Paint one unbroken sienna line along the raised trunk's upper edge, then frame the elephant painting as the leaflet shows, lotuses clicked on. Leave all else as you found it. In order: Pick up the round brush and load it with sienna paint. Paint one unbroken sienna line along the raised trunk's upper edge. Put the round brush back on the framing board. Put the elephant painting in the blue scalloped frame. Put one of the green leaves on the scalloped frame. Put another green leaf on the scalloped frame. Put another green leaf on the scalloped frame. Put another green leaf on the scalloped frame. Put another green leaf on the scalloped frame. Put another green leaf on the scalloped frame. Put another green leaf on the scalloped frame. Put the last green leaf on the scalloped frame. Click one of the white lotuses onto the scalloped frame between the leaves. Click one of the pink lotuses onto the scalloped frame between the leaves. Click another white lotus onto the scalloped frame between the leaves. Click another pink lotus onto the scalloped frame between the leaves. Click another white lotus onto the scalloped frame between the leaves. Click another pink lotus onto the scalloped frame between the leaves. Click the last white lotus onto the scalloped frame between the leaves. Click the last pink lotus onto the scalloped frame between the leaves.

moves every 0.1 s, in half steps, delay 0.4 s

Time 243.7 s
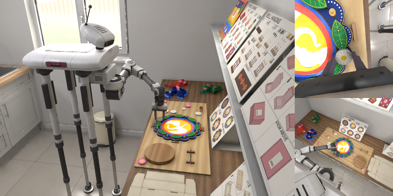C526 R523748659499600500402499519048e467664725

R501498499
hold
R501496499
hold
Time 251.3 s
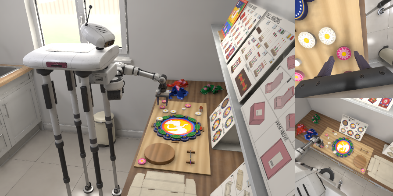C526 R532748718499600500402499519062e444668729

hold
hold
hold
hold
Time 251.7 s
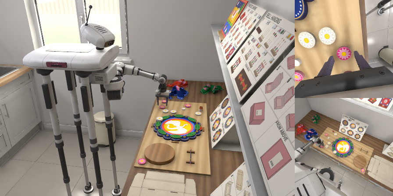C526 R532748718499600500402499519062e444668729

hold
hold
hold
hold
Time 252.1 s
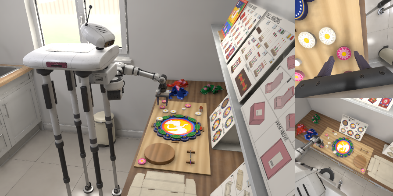C526 R532748718499600500402499519062e444668729

hold
hold
R500512500
R501524501
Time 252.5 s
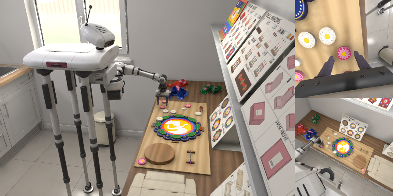C526 R532748718499600500402499519062e444668729

R501530499
R501528499
R500518500
hold
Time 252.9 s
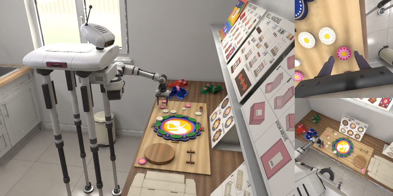C526 R532749718499600500402499519062e445669729

hold
R499500499500500500460
R500500500500500500460
R500500500500500500460
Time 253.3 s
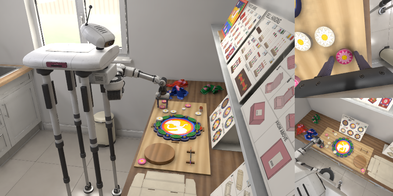C526 R532754718499600500402499519062e445672729

hold
R500500500500500500460
R500500500500500500490
R500496500500500500490
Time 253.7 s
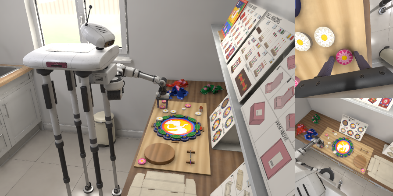C526 R532754718499600500402499519062e445672729

R500482500500500500490e499484499
R499464496e497474497
R496446479e493464496
R493440455
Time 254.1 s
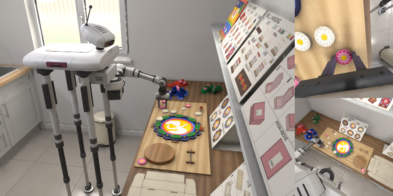C526 R532754718499600500402499519048e445672729

R489458425
R485482401e507478496
R483498389
R483500386
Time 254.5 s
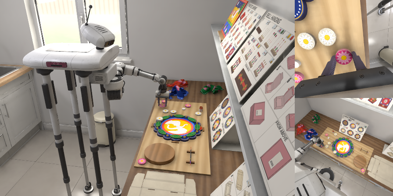C526 R532746715500600500402500519048e444665728

R483500389e531492498
R483500389e543490495
R483500389e551490493
R484500388
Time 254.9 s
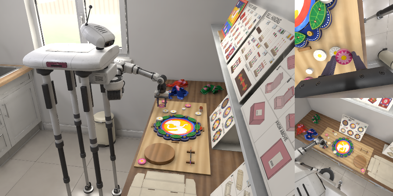C526 R529742698500600501402500519048e446662728

R483500389
R483500389e578498483
R483500389e588498477
R483500389e595498470
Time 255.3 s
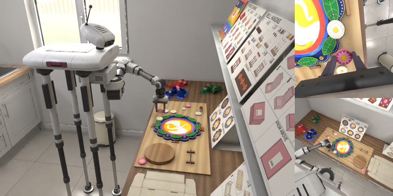C526 R525742673500600501402500519048e457661726

R483502392e599502461
R485504401
R489512425
R491518450
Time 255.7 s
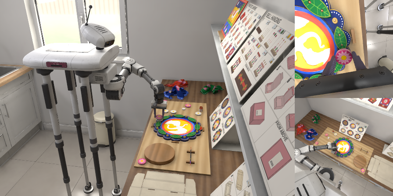C526 R522742653500600501402500519048e469660724

R495514474500500500500
hold
hold
hold
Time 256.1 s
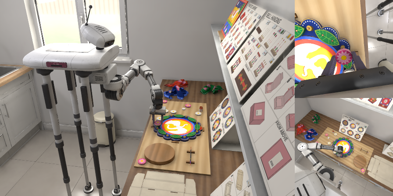C526 R518744633500600501402500519048e490662715

hold
hold
hold
hold
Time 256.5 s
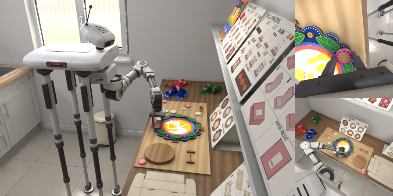C526 R518745631500600501402500519048e491662714

hold
hold
hold
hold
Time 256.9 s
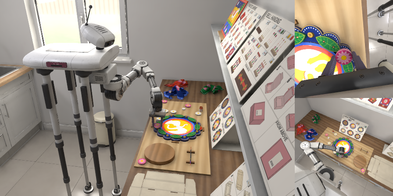C526 R518745631500600501402500519048e491662714

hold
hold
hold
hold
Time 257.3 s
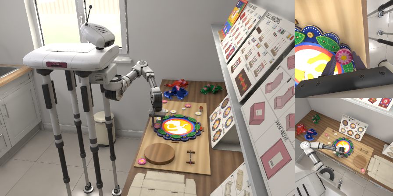C526 R518745631500600501402500519048e491662714

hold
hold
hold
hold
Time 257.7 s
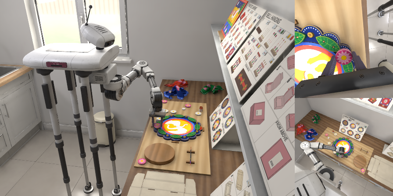C526 R518745631500600501402500519048e491662714

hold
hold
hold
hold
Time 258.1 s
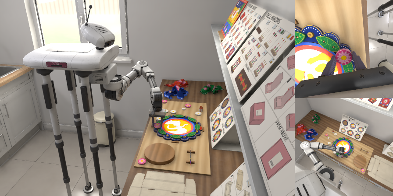C526 R518745631500600501402500519048e491662714

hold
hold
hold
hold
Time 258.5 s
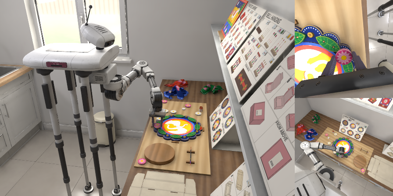C526 R518745631500600501402500519048e491662714

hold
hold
R500508500
R500518500499500501500
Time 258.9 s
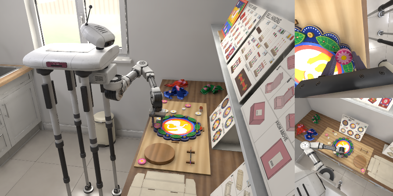C526 R518745631500600501402500519048e491662714

R500522500
R500520500
R500518500
R500522500
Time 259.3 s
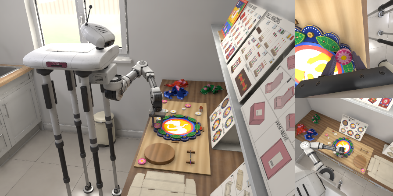C526 R518745631500600501402500519048e491663714

R500522500
hold
hold
hold
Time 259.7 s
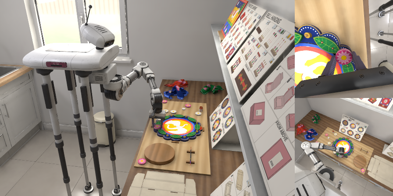C526 R518748631500600500402500519048e492665714

hold
hold
R500508500
R500500500
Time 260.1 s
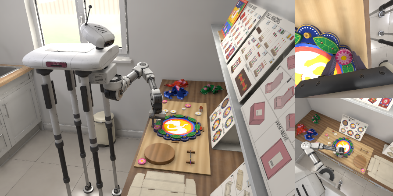C526 R518748631500600500402500519048e492665714

R500498500
hold
R500496500
Re500492500
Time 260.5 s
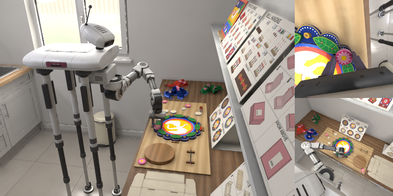C526 R518748631500600500402500519048e492665714

R500496500500500500500
hold
hold
hold
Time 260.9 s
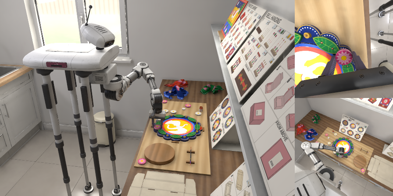C526 R518748631500600500402500519048e492665714

hold
hold
hold
hold
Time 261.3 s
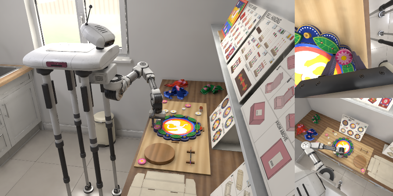C526 R518748631500600500402500519048e492665714

hold
hold
hold
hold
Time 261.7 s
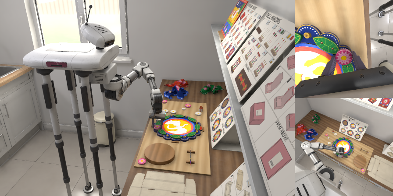C526 R518748631500600500402500519048e492664714

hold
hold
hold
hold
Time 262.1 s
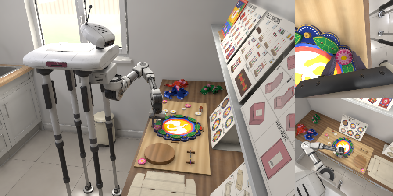C526 R518748631500600500402500519048e492664714

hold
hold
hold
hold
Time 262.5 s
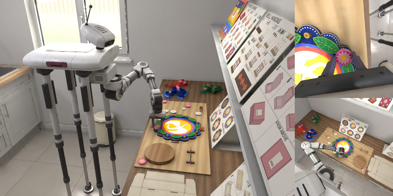C526 R518748631500600500402500519048e492664714

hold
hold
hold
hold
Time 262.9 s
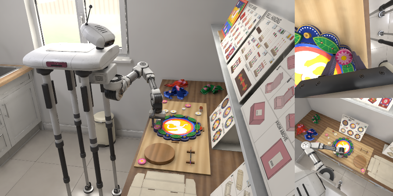C526 R518748631500600500402500519048e492665714

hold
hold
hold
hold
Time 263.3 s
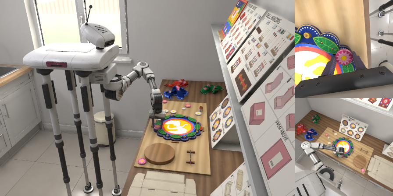C526 R518748631500600500402500519048e492665714

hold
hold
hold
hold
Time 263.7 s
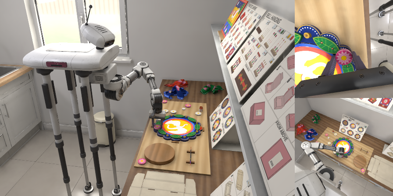C526 R518748631500600500402500519048e492665714

R500500500
hold
hold
hold
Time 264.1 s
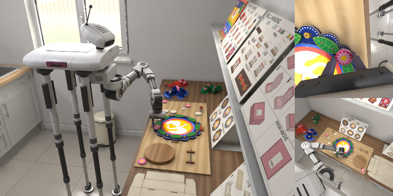C526 R518748631500600500402500519048e492665714

R500500500500500500511
hold
hold
hold
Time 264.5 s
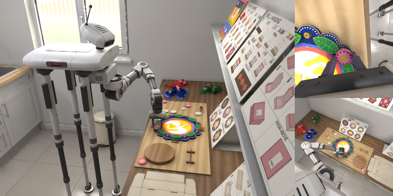C526 R518748631500600500402500519048e492665714

hold
hold
R500492503
R501476507500498500500
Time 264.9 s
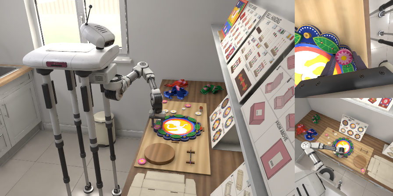C526 R518748631500600500402500519058e492665714

R508466526500492500503
R517470558500482500500
R525482590500474500500e413486542
R529494608500470500500e406488537
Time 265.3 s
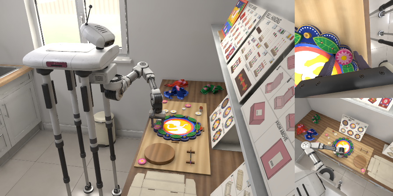C526 R518748631500600500402500519059e492664714

R530498612500468500500
R531500614501466501500
R531500614501466501500e430498520
R531502614501468499500e440498513
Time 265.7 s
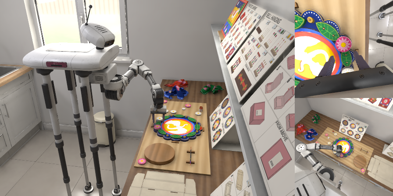C526 R522742644500600500400500505062e476661722

R531500614501468499500e449500510
R533500613501468499500e460504508
R530502607501468501500e474506505
R525512595501474501500e484510504
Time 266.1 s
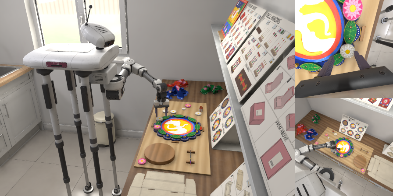C526 R527742664499600500401499485062e464661725

R519520578501482499500e491512503
R516526557501490499500e496518504
R512524536e498518504
R505516517e501510501
